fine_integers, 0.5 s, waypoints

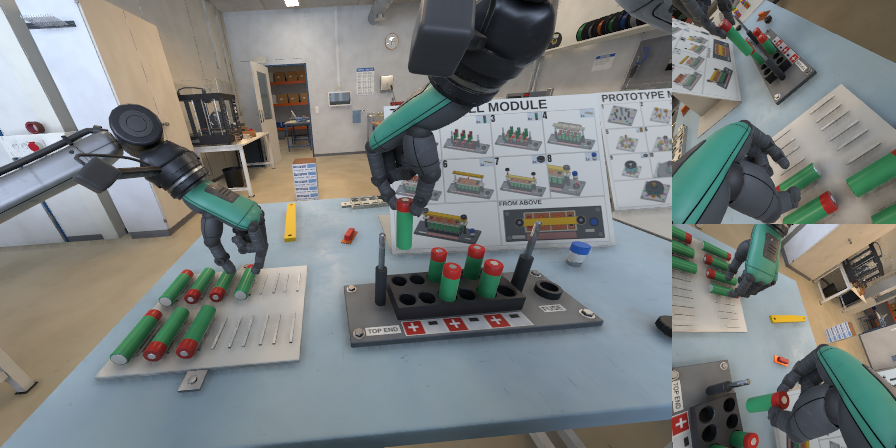R 560 -28 156, 21 -17 -96, 62 78 0, 6, tips 16 32 124, 16 62 125, 7 45 63, -10 43 56, -22 41 51. L 558 217 50, 0 8 -100, -18 98 8, 13, tips 15 -28 124, 16 -67 125, 6 -43 74, -10 -40 66, -22 -39 60. Base. Head 9 4. Camera 268 14 269, 89 15 -44, 14 -99 -6
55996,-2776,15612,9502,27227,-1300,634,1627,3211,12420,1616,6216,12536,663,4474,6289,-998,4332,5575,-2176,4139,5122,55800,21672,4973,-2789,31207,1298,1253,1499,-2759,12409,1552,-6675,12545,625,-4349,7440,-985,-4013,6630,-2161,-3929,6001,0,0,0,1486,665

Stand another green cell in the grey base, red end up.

56106,-2788,11925,9493,27236,-1296,0,1754,4824,11905,1774,4694,11953,661,4426,6315,-1029,4278,5585,-2111,4061,5136,55622,21652,2834,-2723,31165,1328,1253,1516,-2716,12449,1547,-6679,12560,617,-4286,7404,-969,-4020,6517,-2131,-3941,5919,19,7,-3,1476,686
